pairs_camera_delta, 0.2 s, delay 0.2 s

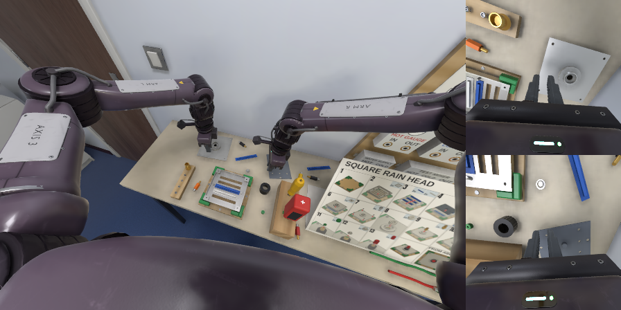R 158 49 661, -7 57 81, 13 -80 58, 14. L -108 -33 699, -1 58 81, 4 -81 58, 14. Base. Camera 630, 0 -58 -81

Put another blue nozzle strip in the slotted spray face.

R: position x=+96 y=-17 z=+10 rotation rx=-0.1 ry=-1.2 rz=-4.6 | L: position x=+97 y=+6 z=+4 rotation rx=+0.3 ry=-3.5 rz=-5.4 | base forward=+0 left=+0 turn_left=+0.0
